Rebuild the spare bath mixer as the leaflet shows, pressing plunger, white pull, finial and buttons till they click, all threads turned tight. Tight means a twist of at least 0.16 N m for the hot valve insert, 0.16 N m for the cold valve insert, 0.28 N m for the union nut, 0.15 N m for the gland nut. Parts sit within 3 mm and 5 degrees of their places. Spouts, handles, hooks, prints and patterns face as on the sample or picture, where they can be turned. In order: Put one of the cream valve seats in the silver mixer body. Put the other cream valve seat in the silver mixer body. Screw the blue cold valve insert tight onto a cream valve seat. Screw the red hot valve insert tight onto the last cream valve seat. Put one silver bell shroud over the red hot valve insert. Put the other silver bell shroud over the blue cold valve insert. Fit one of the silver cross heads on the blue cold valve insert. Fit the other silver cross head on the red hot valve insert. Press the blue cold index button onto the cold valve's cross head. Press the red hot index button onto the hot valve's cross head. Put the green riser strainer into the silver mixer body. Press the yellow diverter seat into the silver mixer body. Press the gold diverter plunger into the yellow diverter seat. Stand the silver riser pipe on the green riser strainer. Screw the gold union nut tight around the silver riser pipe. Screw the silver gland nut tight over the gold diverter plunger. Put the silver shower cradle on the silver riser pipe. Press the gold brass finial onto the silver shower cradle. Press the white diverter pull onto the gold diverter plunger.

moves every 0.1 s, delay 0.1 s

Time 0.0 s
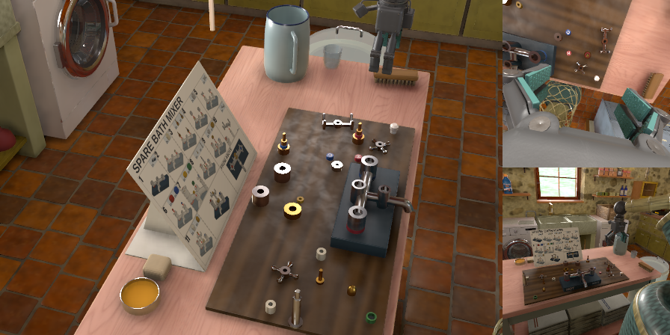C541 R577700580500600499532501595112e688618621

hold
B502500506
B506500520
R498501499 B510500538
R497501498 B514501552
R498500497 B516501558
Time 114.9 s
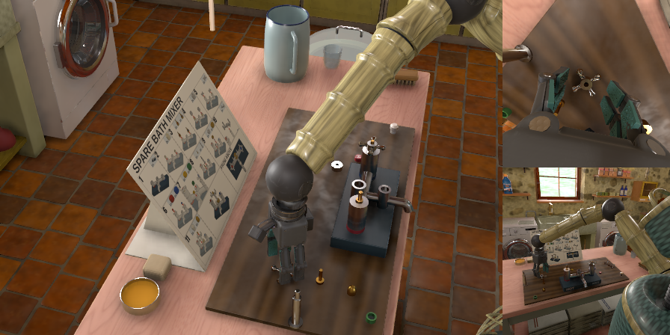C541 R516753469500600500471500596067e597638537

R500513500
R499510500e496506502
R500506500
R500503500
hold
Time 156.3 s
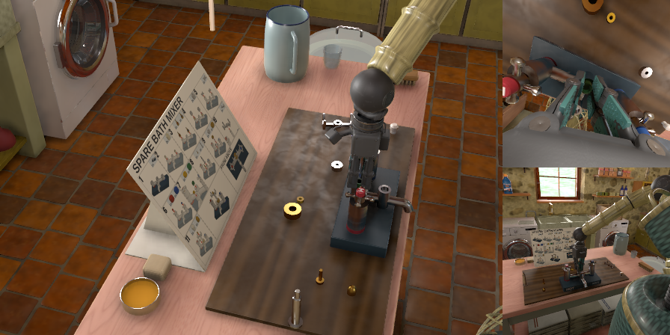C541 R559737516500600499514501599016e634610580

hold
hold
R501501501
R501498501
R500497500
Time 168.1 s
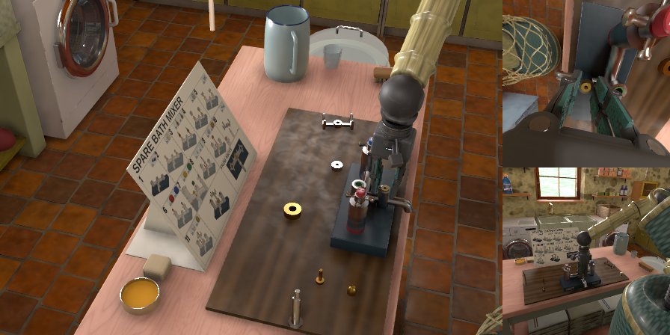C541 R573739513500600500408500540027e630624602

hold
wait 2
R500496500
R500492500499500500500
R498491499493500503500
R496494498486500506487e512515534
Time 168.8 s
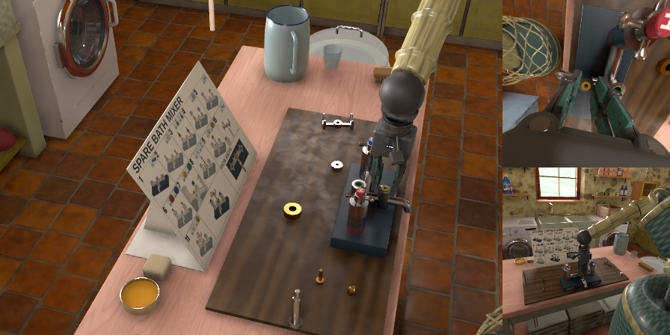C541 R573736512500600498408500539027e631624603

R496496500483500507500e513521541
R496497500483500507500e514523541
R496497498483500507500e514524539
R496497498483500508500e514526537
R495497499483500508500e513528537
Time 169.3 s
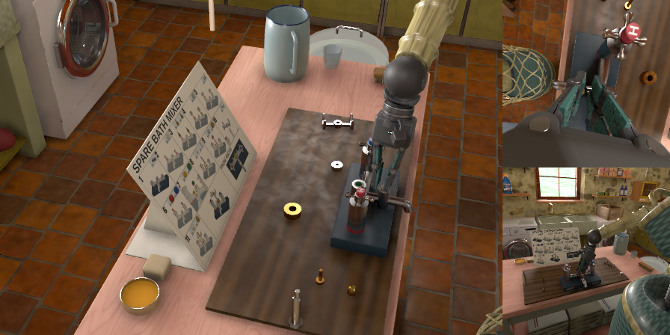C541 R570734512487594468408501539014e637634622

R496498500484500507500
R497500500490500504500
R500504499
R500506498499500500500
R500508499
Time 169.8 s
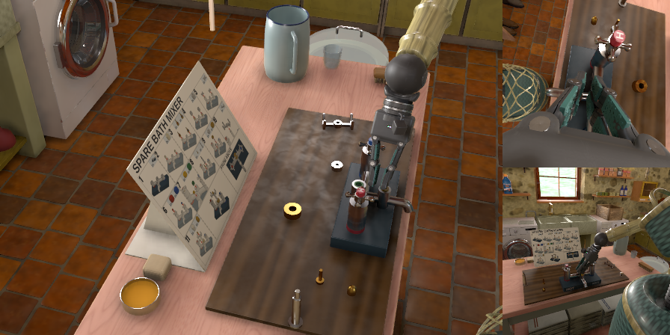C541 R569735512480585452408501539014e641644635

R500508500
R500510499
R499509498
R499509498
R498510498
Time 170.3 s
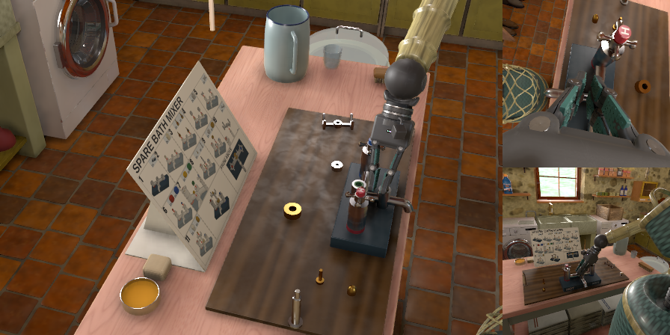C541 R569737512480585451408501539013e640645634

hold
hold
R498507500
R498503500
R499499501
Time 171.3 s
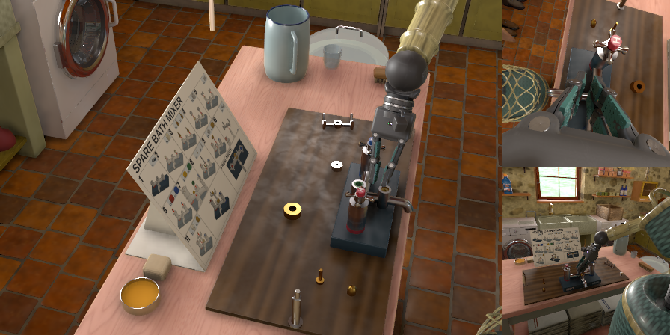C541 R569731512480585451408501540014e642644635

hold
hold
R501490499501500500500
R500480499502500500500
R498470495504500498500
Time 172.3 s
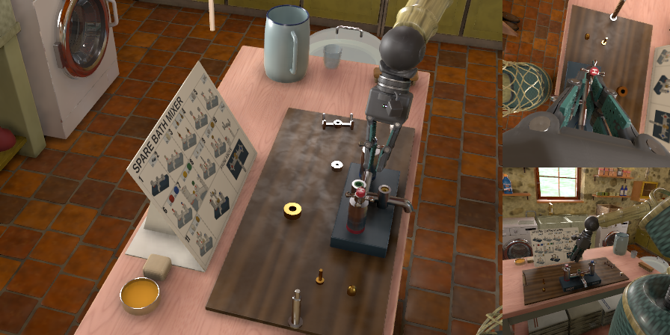C541 R562713502485592463408500540014e638633622

R472507460508500497500
R472512461508500497517e464494443
R473517462508500497500e464500444
R474521463508500497500e466503445
R475524465508500497500e468506445
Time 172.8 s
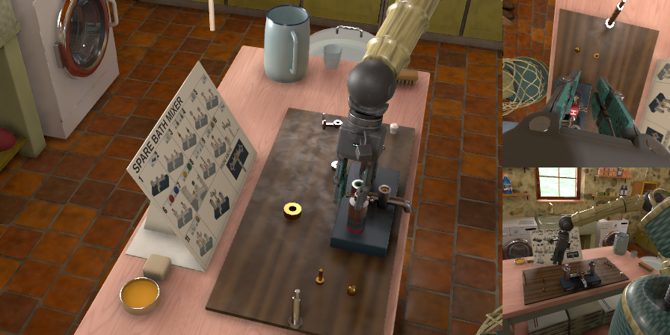C541 R547719481492597478408501539031e619627591

R476528466508500497500e469511445
R478532469508501498500e471515448
R480535472508501498500
R485535479507500498500
R490533485506500498500
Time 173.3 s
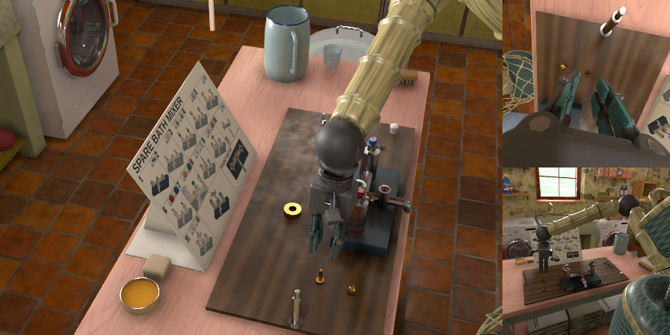C541 R535735464498600493408501540031e602634562

R494526492505500498500
R497518497503500499500
R500509499
R501503501
hold
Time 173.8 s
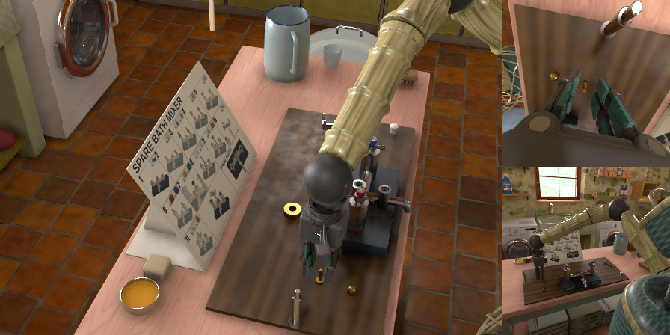C541 R533746460501600499408501540031e597640550

hold
R500509500e496505500
R500517500e494509498
R499519500501500500500e494509497
R500514500
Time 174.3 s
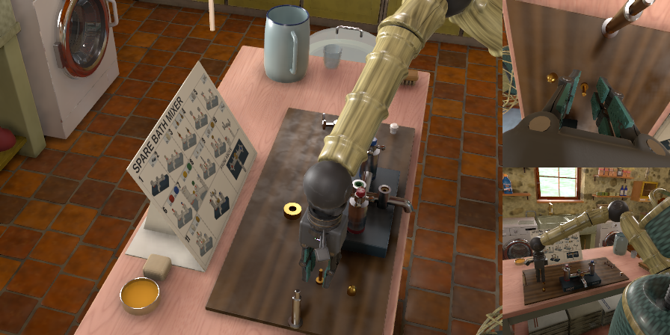C541 R533751461500600499408501540031e595641550

R501508500
R500504500
hold
hold
R501499500500500500469
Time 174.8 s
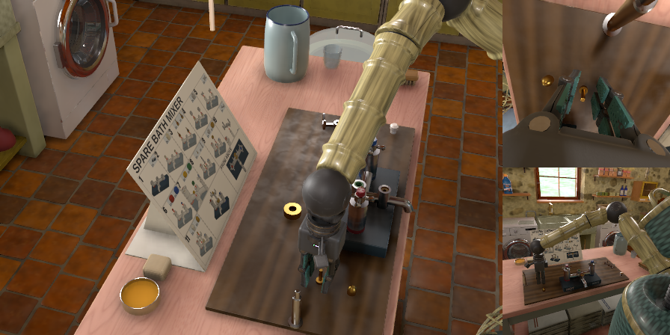C541 R533754461500600500408500540031e594643549

hold
R500500500
hold
hold
hold
hold
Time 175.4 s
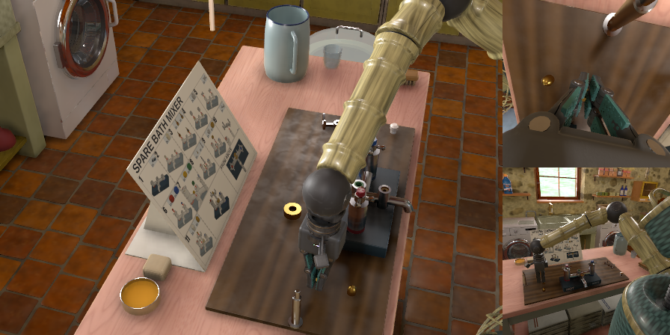C541 R533754461500600500408500540006e594643549

hold
R501490500
R501477501
R504464504
R507457508e515481515
R511452514e518479521
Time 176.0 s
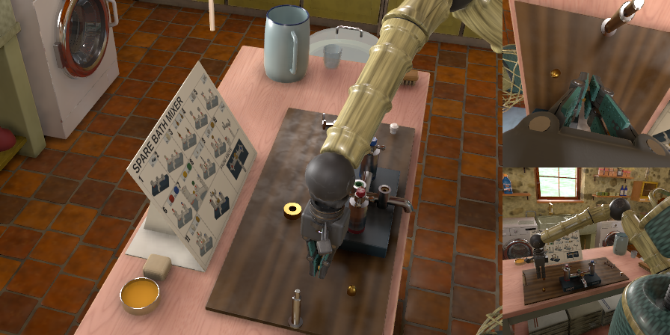C541 R534743462500600500408500540006e597639551

R515451519e523476525
R520454524e526475528
R524458528e528476532
R527464533e529479536
R529469537e531482539
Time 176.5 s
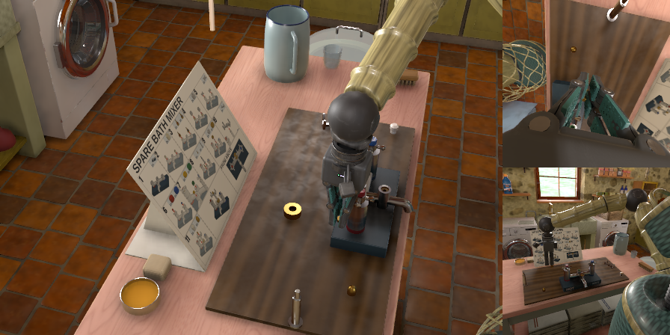C541 R544719474500600500408500540006e610626565

R532477540e531485541
R534485542e532489543
R535496543e531493544
R534506542e528498542
R531520539
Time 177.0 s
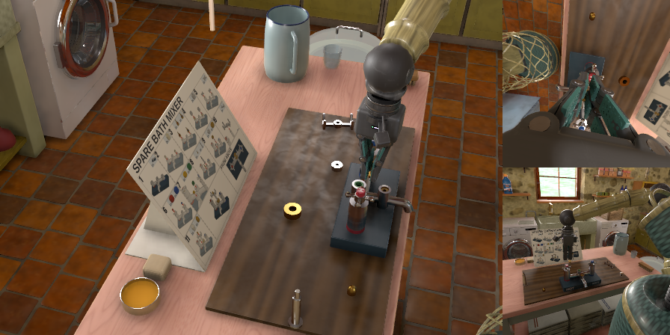C541 R561710496500600499408500540006e627619588

R527533533
R519539523
R510538513e495509510
R505531506500499500500
R502522502
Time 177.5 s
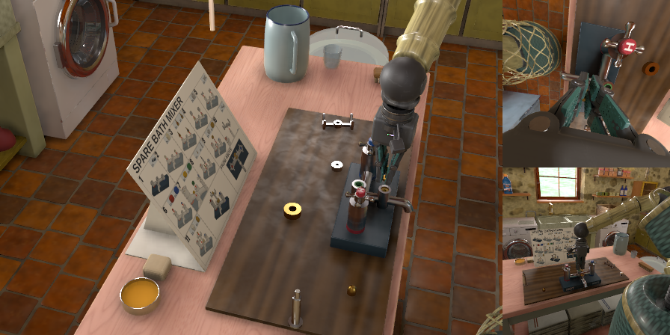C541 R571728509500600500408500540006e632621601

R501511500500500500500
hold
hold
hold
R500500500
R500501500
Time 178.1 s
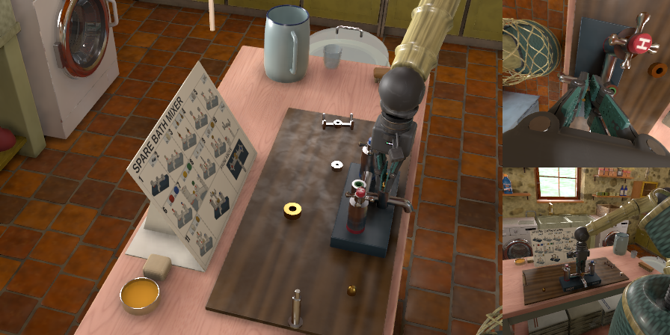C541 R572732510500600499408500539006e630623601

R500502500
R500503499
R500505499
R500506500
R500505500
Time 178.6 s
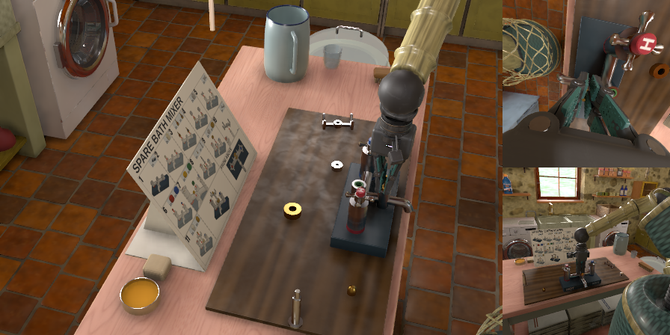C541 R572734509500600500408501539006e630623600

R500504500
R500505500
hold
hold
R500508500
R500510500
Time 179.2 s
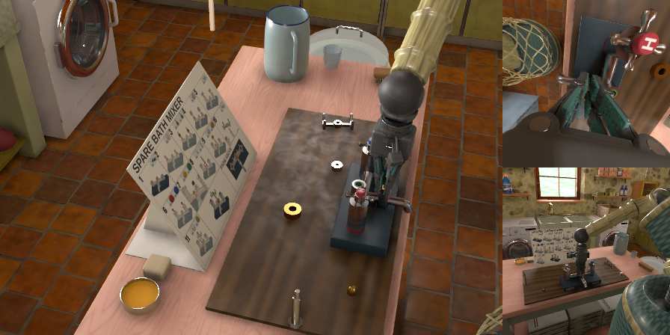C541 R572734509500600500408500539006e629623600

R500510500
hold
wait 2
R500504500
R500502500
R500501500
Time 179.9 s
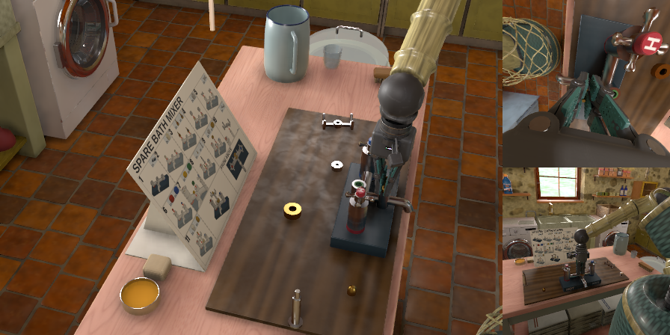C541 R572735509500600500408500539006e629623600

R500501500500500500515
hold
hold
hold
hold
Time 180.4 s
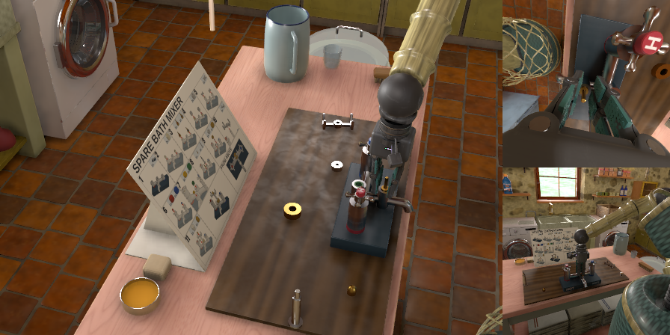C541 R572735510500600500408500539021e629623600

hold
R500490499e503500504
R499479498e506497504
R496468494500501500500e509493500
R492462488e507491494
R486462479500501500500e500490485
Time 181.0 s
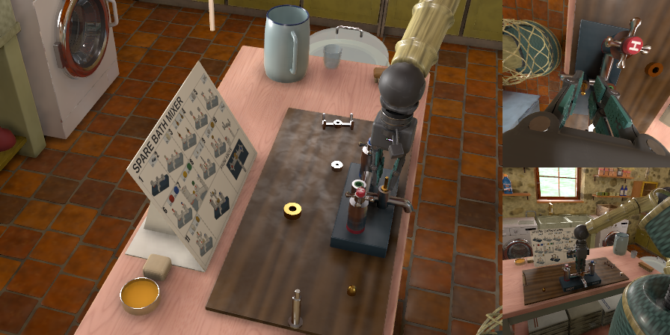C541 R571727509500600500408500540021e631622601

R480465472500501500500e493491475
R474475465500502500500e484494467
R471484460e478499462
R469494458500501500500e475502459
R469500457500501500517e474505457
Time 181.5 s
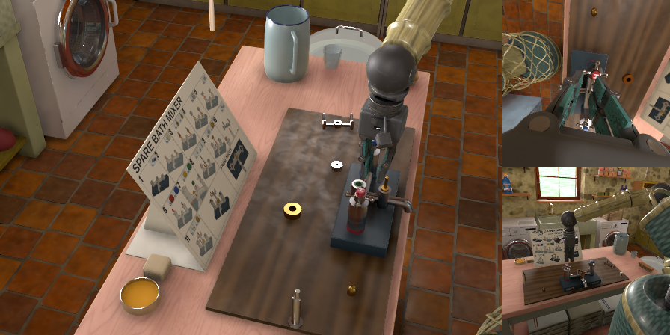C541 R559711493500600500409501542021e626618586

R469504457500502501500e473508457
R469508457
R470512458
R470515459499501500500
R470517459499502501500e475520459
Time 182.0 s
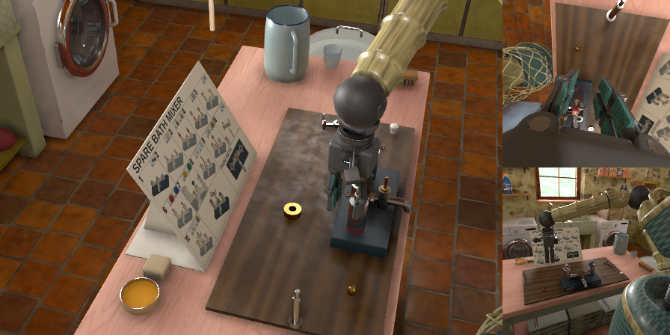C541 R543713470501600500410500544038e612623563

R470519460500502501500e476522460
R471520461500502501500e477524459
R472521462e480525460
R475522466500501501500e483525464
R479520472
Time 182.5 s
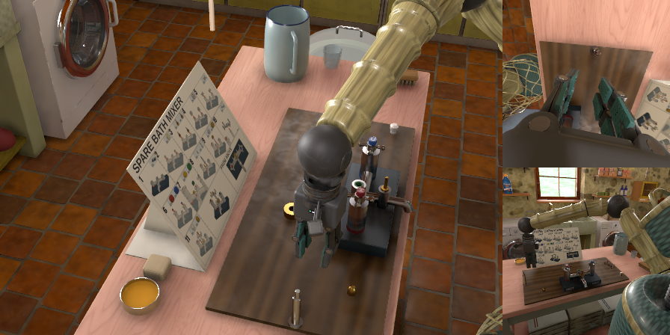C541 R527723449501600500412501547038e599636539

R485517480499501501500
R491514488
R496508496
hold
R500500500
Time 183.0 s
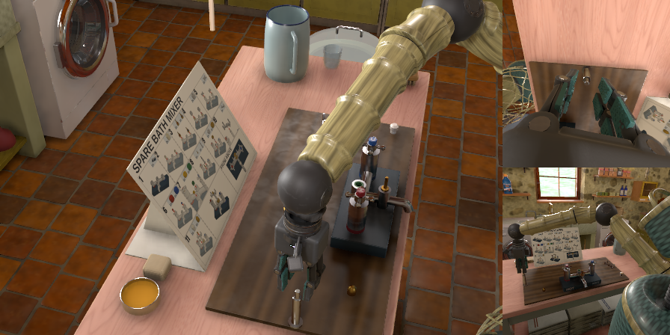C541 R520731439501600500412501548038e594644529

hold
R500502500
R500511500
R500520500
R500527499
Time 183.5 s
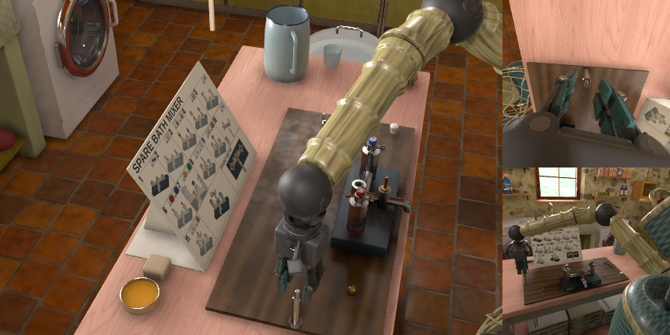C541 R520734439500600499412500548038e594644529

R500529500e493512499
R500525500e493511499
R500517500e496507499
R500508500e498503499
R501503500e499502500
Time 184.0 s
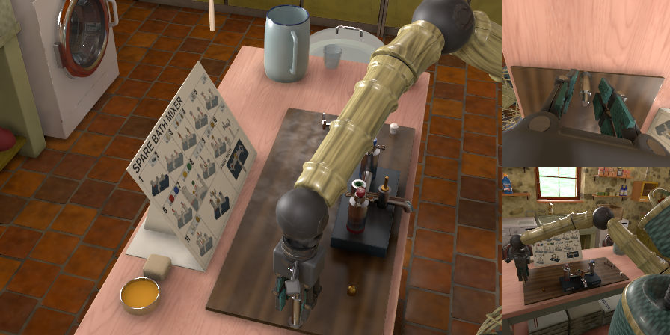C541 R520746439500600499412501548038e591649528

R500501500e500500500
Re500500500
hold
R501499500500500500462
hold
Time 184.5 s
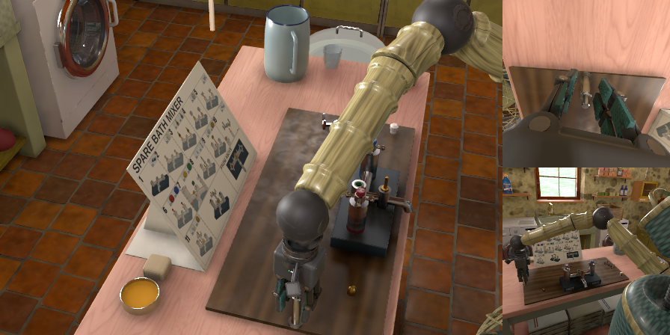C541 R520747439500600499412500548038e591650528

hold
hold
hold
hold
hold
hold
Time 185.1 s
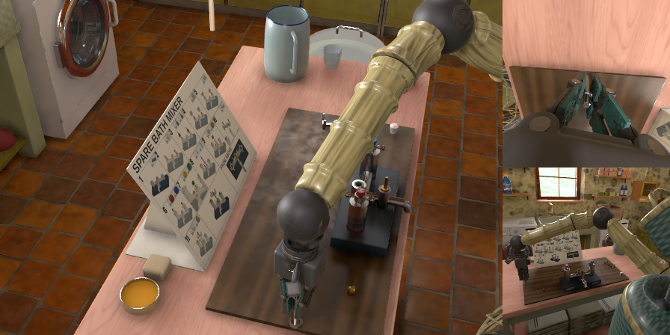C541 R520747439500600499412500548012e591650528

R501490502
R503478505
R507467514e510481516
R512462522500501500500e513476525
R515462531e516473532
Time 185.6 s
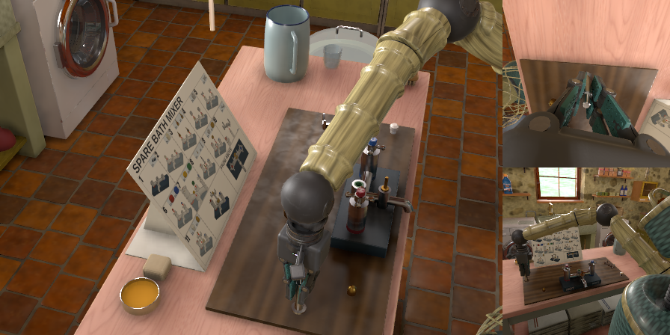C541 R522737443500600499412500548012e594645531

R518463536e519472536
R521465540e521472540
R522468542e523474541
R522471543e524477541
R522474544501501499500e525480542
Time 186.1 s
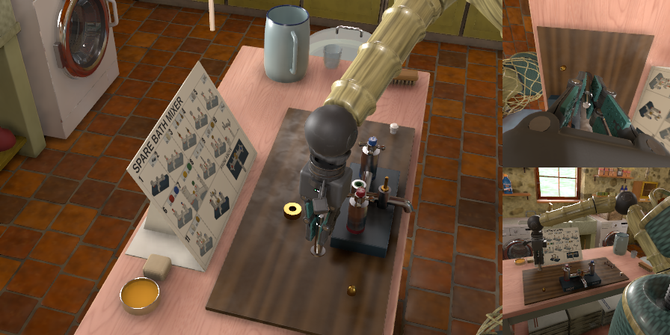C541 R532718463499600499413500549012e604630552

R523476546e526483543
R524478547e527485544
R525481548e528487545
R525484548e529489545
R525488549e529493544
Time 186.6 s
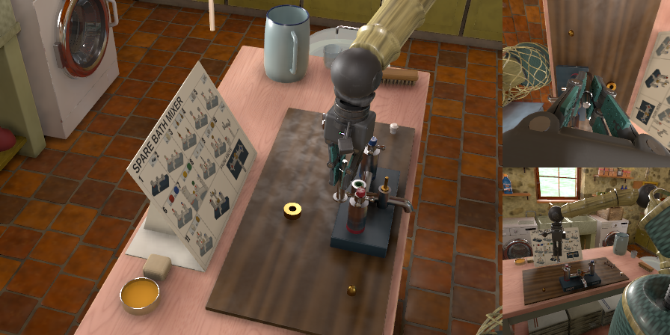C541 R545707488500600499413500549012e619620576

R525493550e530496545
R524503549e528501544
R523513546500501499500e524505541
R517524533e513507529
R509531519e502508516
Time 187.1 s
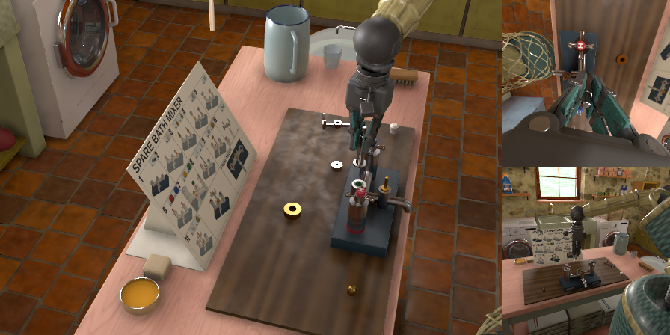C541 R558708514500600499413501550012e634619599

R503532507e494508505
R501529501501500500500e492507501
R501523500
R501519500
R500510500
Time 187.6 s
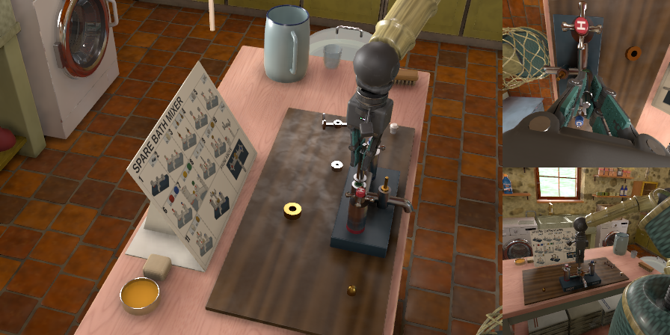C541 R559723517500600500413500550012e632623603

hold
hold
hold
R500500499
hold
R500500499
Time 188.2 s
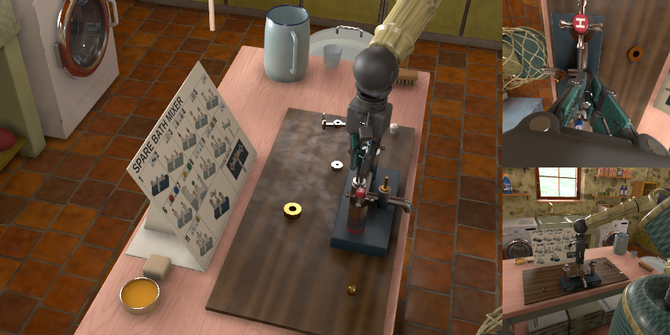C541 R559725517500600500413500550012e631624603

hold
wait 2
R500501499
R500502499
R500503500
R500504500
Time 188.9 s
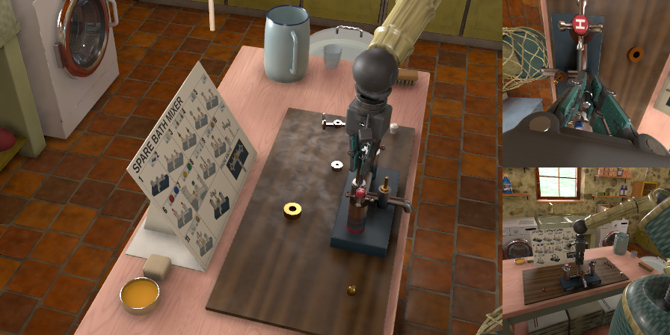C541 R559726517500600500413500550012e630624603

R500504500
hold
hold
R500501499500500500515
R500500499
hold
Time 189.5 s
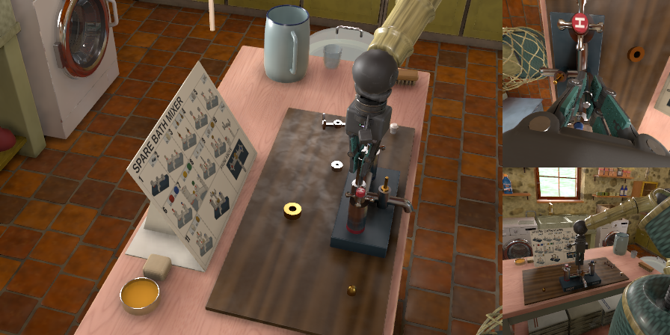C541 R559727517500600500413500550013e630624603

hold
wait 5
R501499501
hold
hold
hold
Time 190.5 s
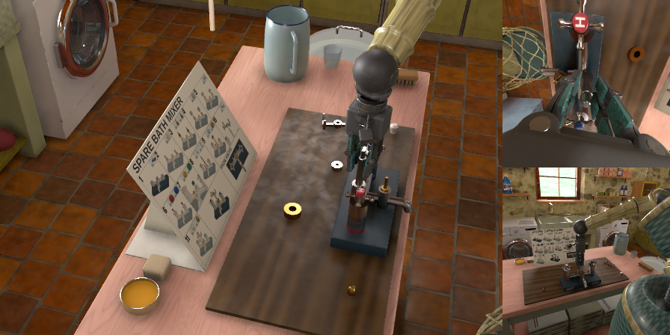C541 R559726517500600500413500550027e630624603

R500491499
R500479500e506497503
R500467500500495500500e509496506
R498462499500489500500e508498506
R488468498500479500500
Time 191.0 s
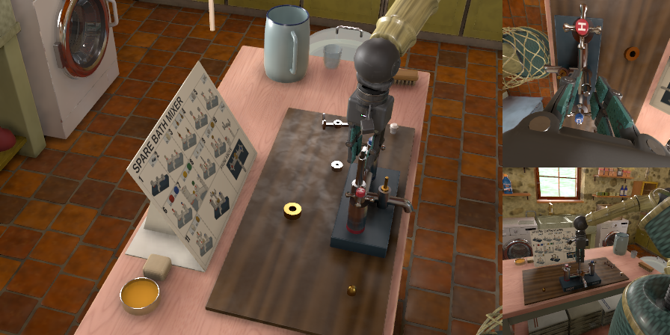C541 R559718517500600500412500548027e633623604

R475479497500469500500
R464501497500465500500
R458520497500464500532e462530496
R459531497500465500500e460535496
R461536497500465500500e463535496
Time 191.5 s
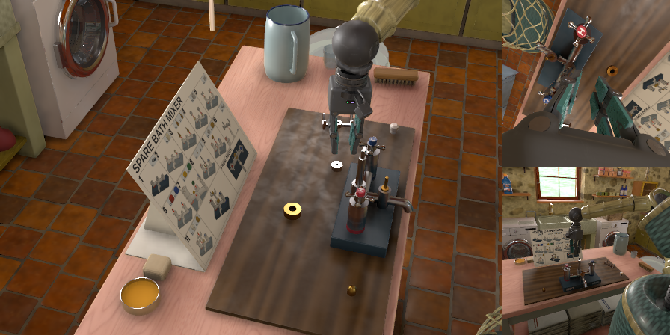C541 R545712516500600499400500496028e623631604

R465539497500464501500e466535495
R469542497500464501500e470535496
R474546497500464501500e472536497
R478547498500465501500e476535498
R485544498500469501500e481531500
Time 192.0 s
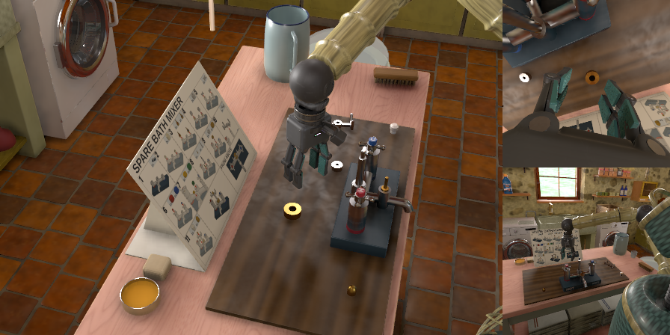C541 R527733514501600500424500435059e606650602

R491539499500473501500e485528502
R496529499500479501500
R499520500500486500500
R500510499500493500500
R500504499
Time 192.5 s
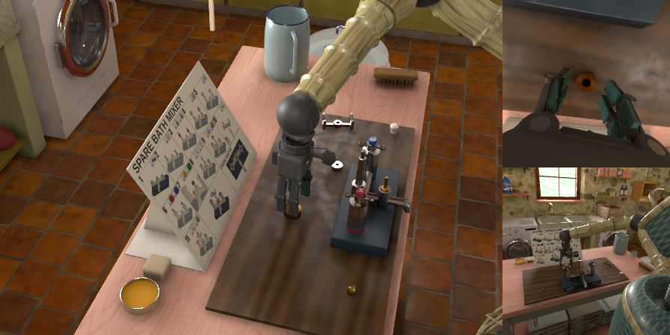C541 R523751514501600500459500409059e598662602

hold
hold
R500504501
R500509501
R500510500
